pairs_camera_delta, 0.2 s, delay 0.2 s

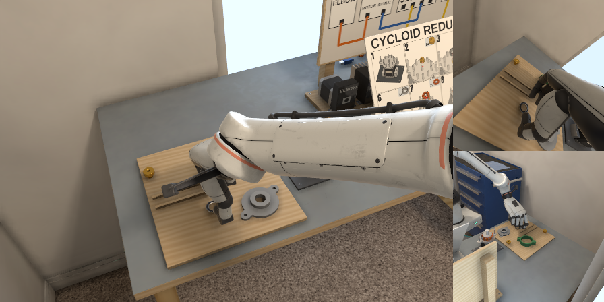R -24 104 792, 7 73 68, -35 -62 70, 26, tips 23 33 155, 24 100 156, 9 62 105, -14 57 94, -30 56 85. Camera 635, -7 -74 -67

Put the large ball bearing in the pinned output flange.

position x=+0 y=+1 z=+3 rotation rx=+0.0 ry=-0.1 rz=+0.2 grip=-2 thumb thumb_x=+1 thumb_y=+4 thumb_z=+0 index index_x=+0 index_y=-2 index_z=+0 middle middle_x=+0 middle_y=+0 middle_z=+0 ring ring_x=+0 ring_y=+0 ring_z=+0 little little_x=+0 little_y=+0 little_z=-1
